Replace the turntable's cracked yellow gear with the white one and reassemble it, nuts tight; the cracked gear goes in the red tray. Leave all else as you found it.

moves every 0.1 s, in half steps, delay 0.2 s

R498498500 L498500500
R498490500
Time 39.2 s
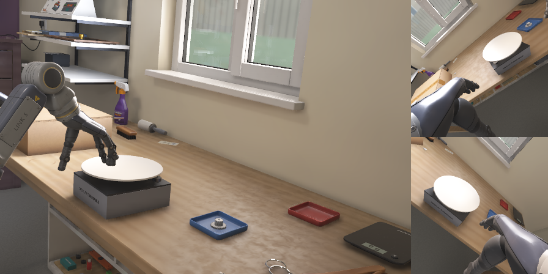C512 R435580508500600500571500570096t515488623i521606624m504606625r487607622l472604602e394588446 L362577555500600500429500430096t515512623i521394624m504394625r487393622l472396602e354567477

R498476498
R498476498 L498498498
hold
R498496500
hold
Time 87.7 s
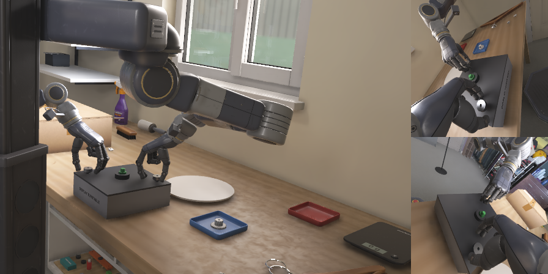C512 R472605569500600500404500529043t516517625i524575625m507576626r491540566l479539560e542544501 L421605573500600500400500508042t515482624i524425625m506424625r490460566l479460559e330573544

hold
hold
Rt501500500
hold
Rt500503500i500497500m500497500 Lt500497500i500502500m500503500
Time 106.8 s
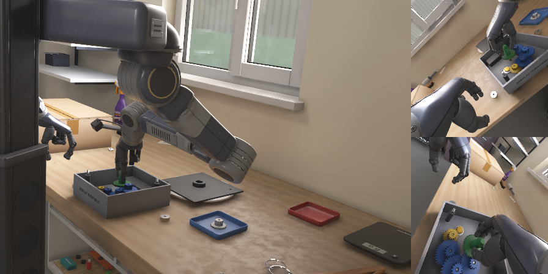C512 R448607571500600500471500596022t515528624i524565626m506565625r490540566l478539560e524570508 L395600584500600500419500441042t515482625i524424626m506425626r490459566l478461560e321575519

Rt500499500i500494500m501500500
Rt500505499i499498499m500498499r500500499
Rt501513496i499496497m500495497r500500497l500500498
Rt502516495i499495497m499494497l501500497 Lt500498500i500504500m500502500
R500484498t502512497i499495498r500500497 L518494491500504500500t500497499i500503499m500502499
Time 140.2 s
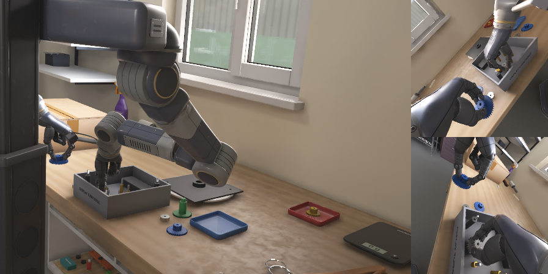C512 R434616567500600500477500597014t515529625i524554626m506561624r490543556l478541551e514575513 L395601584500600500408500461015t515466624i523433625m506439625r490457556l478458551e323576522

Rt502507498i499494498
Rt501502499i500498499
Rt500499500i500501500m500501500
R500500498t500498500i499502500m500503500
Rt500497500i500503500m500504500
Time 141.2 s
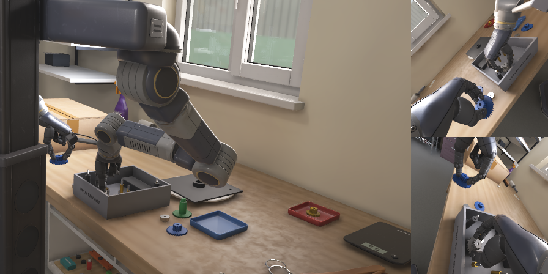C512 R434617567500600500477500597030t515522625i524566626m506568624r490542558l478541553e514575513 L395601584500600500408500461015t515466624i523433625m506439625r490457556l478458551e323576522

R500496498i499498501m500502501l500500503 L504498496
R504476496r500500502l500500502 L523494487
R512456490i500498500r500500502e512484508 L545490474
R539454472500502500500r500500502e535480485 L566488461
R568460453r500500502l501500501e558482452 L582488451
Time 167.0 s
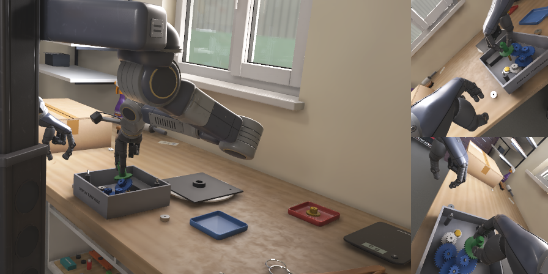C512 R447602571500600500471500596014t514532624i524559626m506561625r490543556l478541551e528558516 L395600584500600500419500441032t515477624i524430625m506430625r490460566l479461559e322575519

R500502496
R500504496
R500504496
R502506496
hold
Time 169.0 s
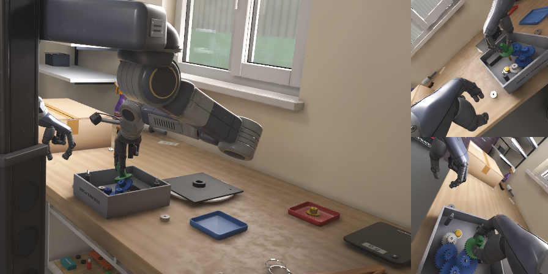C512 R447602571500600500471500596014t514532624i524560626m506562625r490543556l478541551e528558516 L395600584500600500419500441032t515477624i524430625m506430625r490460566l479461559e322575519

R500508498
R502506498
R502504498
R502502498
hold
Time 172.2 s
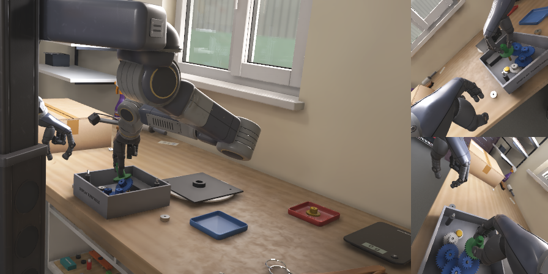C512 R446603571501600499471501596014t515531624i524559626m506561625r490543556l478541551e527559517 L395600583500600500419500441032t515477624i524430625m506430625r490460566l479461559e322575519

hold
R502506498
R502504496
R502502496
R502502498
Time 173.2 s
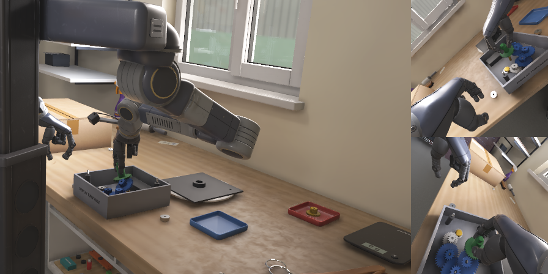C512 R446602571502600499471502596014t515531624i524559626m506561625r490543556l478541551e526558518 L395600584500600500419500441032t515477624i524430625m506430625r490460566l479461559e322575519

R500502496
R498504496
R500504496
R500506498
hold
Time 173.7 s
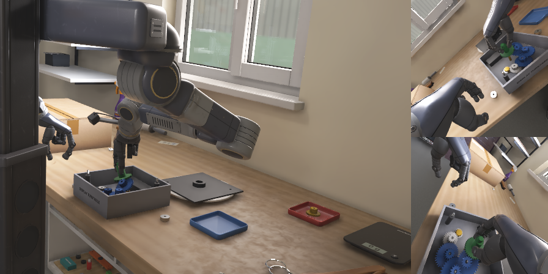C512 R446602571502600499471502596014t515531624i524559626m506561625r490543556l478541551e526558517 L395600584500600500419500441032t515477624i524430625m506430625r490460566l479461559e321575519

R500502494
R500500494
R500502496
R498500498
R496500498
hold
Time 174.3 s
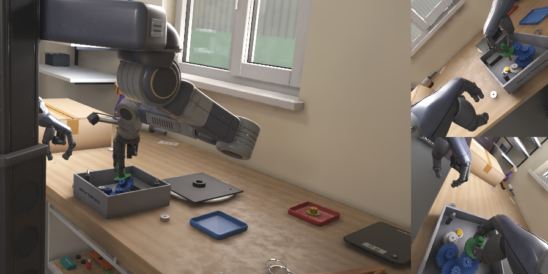C512 R446603571502600499471502596014t515531624i524559626m506561625r490543556l478541551e526558517 L395600584500600500419500441032t515477624i524430625m506430625r490460566l479461559e322575519

R500502496
R502504496
R502504498
R500504498
R500506498
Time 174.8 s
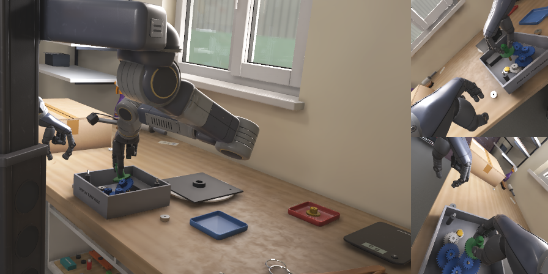C512 R445603571502600499471502596014t515531624i524559626m506561625r490543556l478541551e526559518 L395600584500600500419500441032t515477624i524430625m506430625r490460566l479461559e322575519

hold
R502504496
R502506496
R502506498500500498500
R502508498
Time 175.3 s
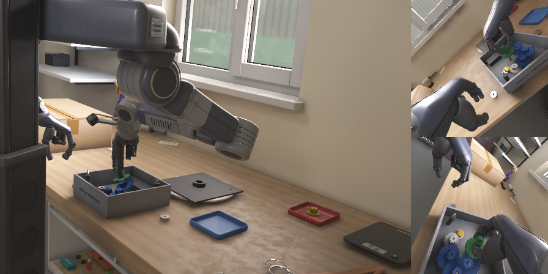C512 R445603571502600499470502596014t515531624i524559626m506561625r490543556l478541551e526559518 L395600584500600500419500441032t515477624i524430625m506430625r490460566l479461559e321575519

R502506498498500498500
R502504498498500498500t502515496m500496499
R502504498498500498500
R502498498500500500500
hold
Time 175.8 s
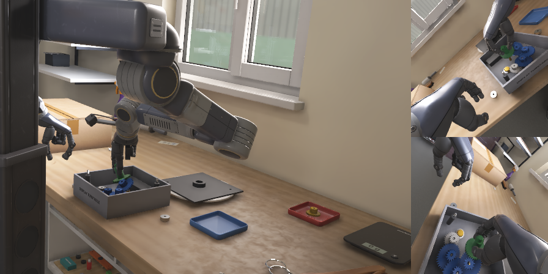C512 R445604571504600498470503595014t515531624i524559626m506561625r490543556l478541551e525559519 L395600584500600500419500441032t515477624i524430625m506430625r490460566l479461559e321575519

hold
hold
hold
R500498498
R500496498
R500496498
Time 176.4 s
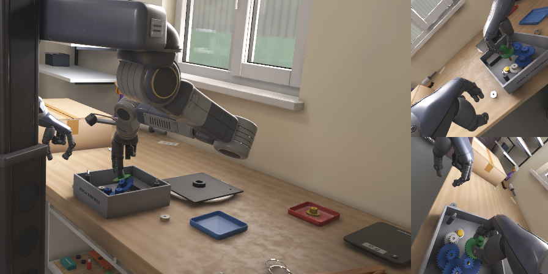C512 R445603571504600498470503595014t514531624i524559626m506561625r490543556l478541551e525558519 L395600584500600500419500441032t515477624i524430625m506430625r490460566l479461559e322575519

R500496498
hold
hold
hold
R502498498
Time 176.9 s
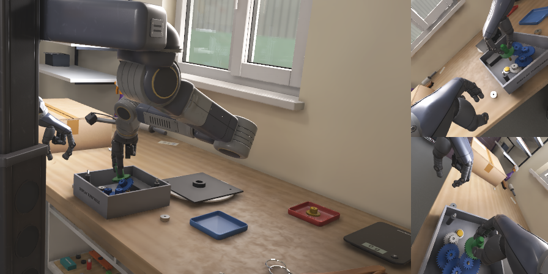C512 R445603571504600498470503595014t514531625i523558626m506561625r490543556l478541551e525558519 L395600584500600500419500441032t515477624i524430625m506430625r490460566l479461559e321575519

R504500496
R504500496
R504502496
hold
R500506498
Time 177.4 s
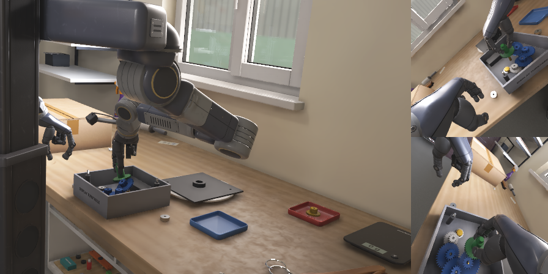C512 R445603571504600498470503595014t514531625i523558626m506561625r490543556l478541551e525558519 L395600584500600500419500441032t515477624i524430625m506430625r490460566l479461559e322575519

R500508498t504516495i498487495
R502508496
R504510496
R504510498
R502498498500500500500
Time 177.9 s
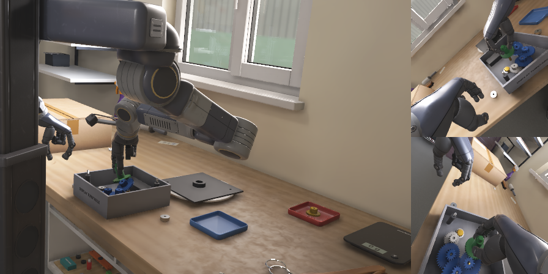C512 R445604571504600498470503595013t515532624i524559626m506562625r490543556l478541551e525559518 L395600584500600500419500441032t515477624i524430625m506430625r490460566l479461559e321575519

hold
hold
hold
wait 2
R504498496t502512497i497488496
R504494496t502514496i497487495
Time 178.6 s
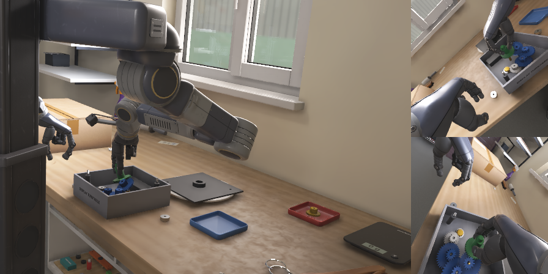C512 R445604571504600498470503595013t515532624i525559626m506562626r490543556l478541551e525559518 L395600584500600500419500441032t515477624i524430625m506430625r490460566l479461559e322575519

R502494498t502515496i497486494m500494498
hold
Rt502511497i498491497m500497499
hold
Rt503512497
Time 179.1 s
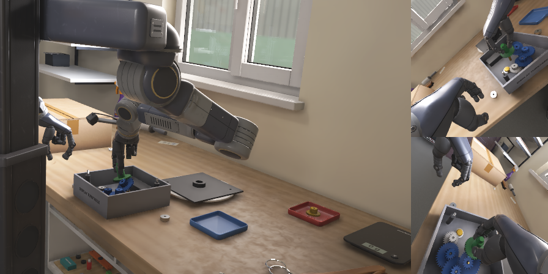C512 R446603571504600498470503595013t514531625i524557625m506561625r490543556l478541551e525559518 L395600584500600500419500441032t515477624i524430625m506430625r490460566l479461559e322575519

hold
hold
hold
R500500496
R502502496
R502506498
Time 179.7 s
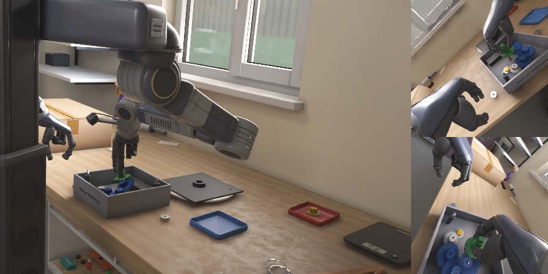C512 R446603571504600498470503595014t515531625i525558626m506562626r490543556l478541551e525559518 L395600584500600500419500441032t515477624i524430625m506430625r490460566l479461559e322575519

R500508498i497490496
R502508498t503514496i497489496m500496498
R504508498t503515495i497488495m500495498
R504510496t503516495i497487495m500494498
R504510496
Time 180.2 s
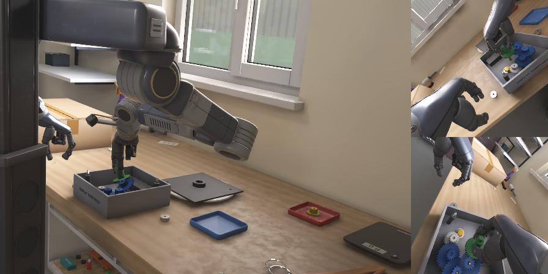C512 R445604571504600498470503595014t515532624i524559626m506562625r490543556l478541551e525559518 L395600584500600500419500441032t515477624i524430625m506430625r490460566l479461559e321575519

R504510498t503514496i497486495
R504498498
hold
hold
hold
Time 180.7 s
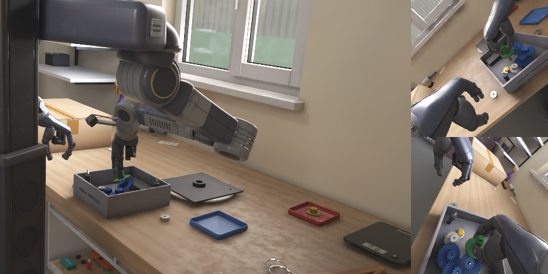C512 R445604571504600498470503595013t515532624i524559626m506562625r490543556l478541551e525559518 L395600584500600500419500441032t515477624i524430625m506430625r490460566l479461559e321575519

hold
hold
R504486496
R506470496
R508462494t502513496i498488495m500496498
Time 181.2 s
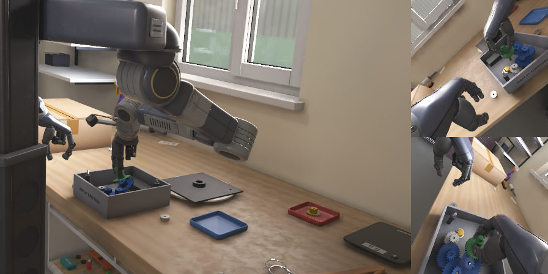C512 R445604571504600498470503595013t515532624i524559626m506562625r490543556l478541551e525559518 L395600584500600500419500441032t515477624i524430625m506430625r490460566l479461559e322575519

R516462493t502511497i498491496m501497499
R545466484e535480467
R575472473e557478434
R593482466m500497499e562480408
R598494464e556482392
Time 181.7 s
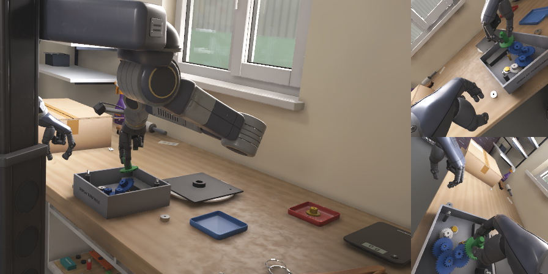C512 R453594568504600498470503595014t515531625i524558625m507562625r490543556l478541551e529555516 L395600584500600500419500441032t515477624i524430625m506430625r490460566l479461559e322575519

R597504466e545484384
R595514466e533484379
R591528468e519486383
R585544469e506490392
R573564475e495500414
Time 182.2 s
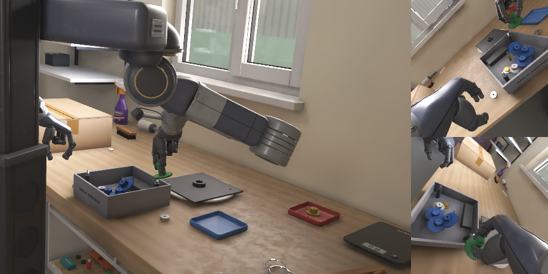C512 R479595559504600498470503595014t515530625i523558625m507562626r490543556l478541551e543551485 L396600583500600500419500441032t515477624i524430625m506430625r490460566l479461559e322575519

R555576480e490510438
R532574489e487518465
R514562495e487524485
R504544496t503514496i498491497m500496498e490520494
R500528498t502512497e494514498
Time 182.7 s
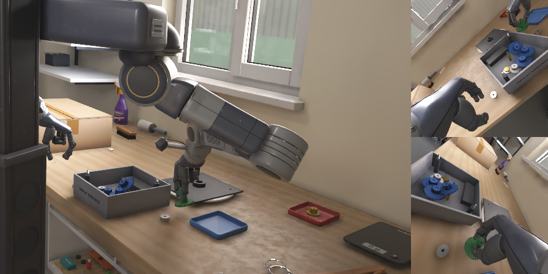C512 R494613554504600498470503595014t515530625i523558625m507562626r490543556l478541551e542552464 L396600583500600500419500441032t515477624i524430625m506430625r490460566l479461559e322575519

R498516498i499491497e496508500
R498508500e498504502
Rt503513496
Rt503513497i498493498
hold
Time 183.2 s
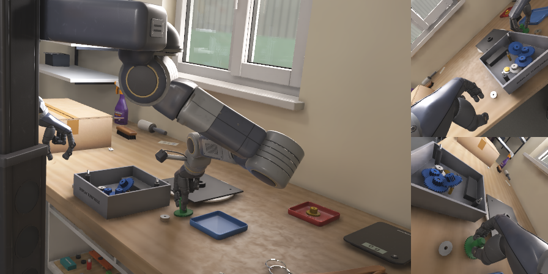C512 R495619554504600498470503595014t515530625i524556625m507562625r490543556l478541551e540555463 L396600583500600500419500441032t515477624i524430625m506430625r490460566l479461559e322575519

Rt503515496i498492497m499495499
R500500498t503518494i498491496m499494498 L500498498
Rt503515495i498492497m500495498 L510492492506508498500
Rt502512497i499493498m500496499 L523488485510516496500
R500500498 L535488477514522493500
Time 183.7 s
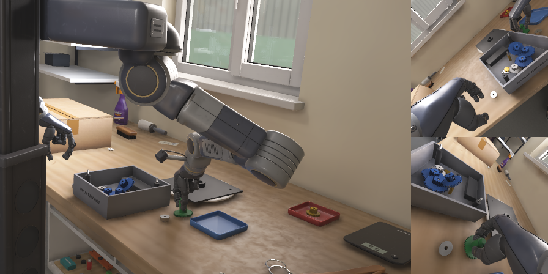C512 R495620554504600498470503595013t515531625i524556625m506561625r490543556l478541551e540555464 L396600583500600501419500442032t515477624i524430625m506430625r490460566l479461559e322575519

L545492474518526491500
Rm500496498 L547496472520526491500
L547498472520528493500e490492498
L549500472518528493500e471470517
L549502472518528491500e467460527
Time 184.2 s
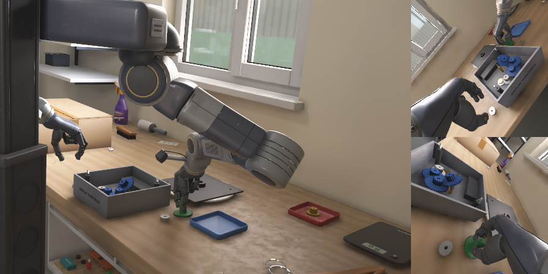C512 R495620554504600498470503595013t515530625i524556625m506562626r490543556l478541551e540555463 L407598578508598516408514462032t515477624i524430625m506430625r490460566l479461559e323576516

L547502472518528491500e479476519
L547504470520528491500
L549504470520528491500
L547504472518528491500
L547506474518528491500
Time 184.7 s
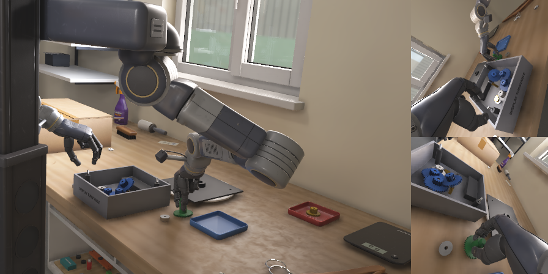C512 R495620554504600498470503595013t515530625i524556625m506562625r490543556l478541551e540555464 L422599571522593530404525492032t515477624i524430625m506430625r490460566l479461559e317570520

L547508474520528491500
L547508474520530491500
L547510474518528491500e510500538
L547512474518528491500e514502541
L545512474518528493500e519506537
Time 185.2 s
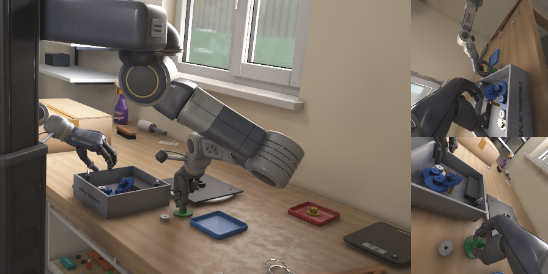C512 R495620554504600498470503595013t515530625i524556625m506562625r490543556l478541551e540555464 L435600564538584538408531524032t515477624i524430625m506430625r490460566l479461559e319570528

L535512479516522495500e517502533
L525512485512516494500e511496530
L512510490506510496500e503492524
L504506496502506498500e501492514
Le500494508
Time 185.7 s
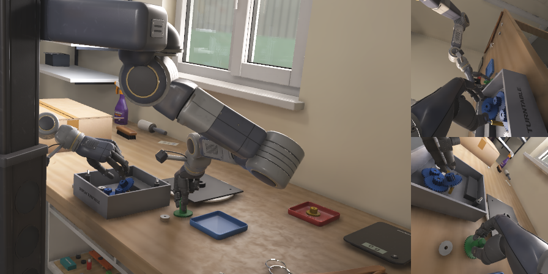C512 R495620554504600498470503595013t515530625i524556625m506562625r490543556l478541551e540555464 L446604559551576540417532546032t515477624i524430625m506430625r490460566l479461559e323571537

hold
L498500498
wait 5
L498500498
hold
hold
L506508504502500498500
